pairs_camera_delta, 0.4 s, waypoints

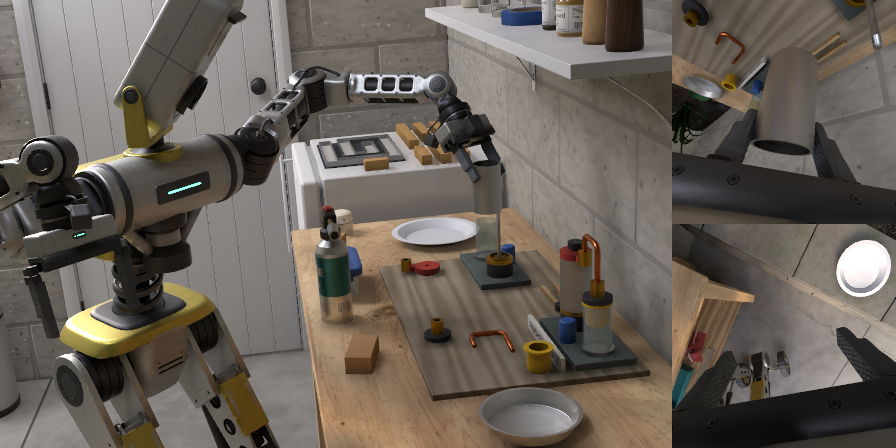R -321 118 1252, 24 96 13, -71 26 -65, 110. L 306 -104 1925, 42 86 -29, 82 -23 52, 57. Base. Camera 772, -8 -95 -29

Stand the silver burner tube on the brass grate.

R: position x=+1 y=-1 z=+0 | L: position x=+28 y=-27 z=+59 rotation rx=-0.4 ry=-9.4 rz=-3.3 grip=-8 | base forward=+0 left=+0 turn_left=+0.0
